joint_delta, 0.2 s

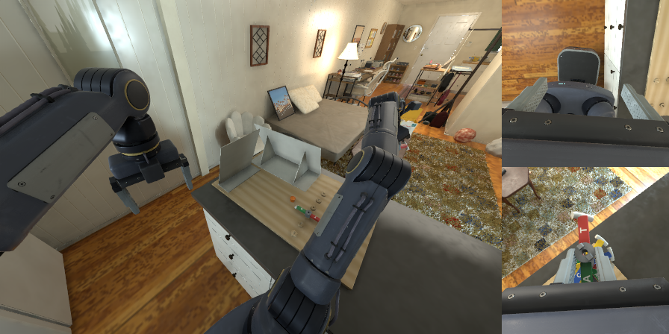R joints 75 25 15 36 -45 73 49, 157 -852 350, -27 -58 -77, -91 42 0, 27. L joints -50 31 0 57 -13 106 48, 374 -52 407, 0 0 -100, 0 -100 0, 110. Torso joints 584. Base. Camera 40 -55 700, 62 -47 -62, -60 -80 0

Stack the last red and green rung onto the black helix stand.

R501497499511500494506473 B500500500
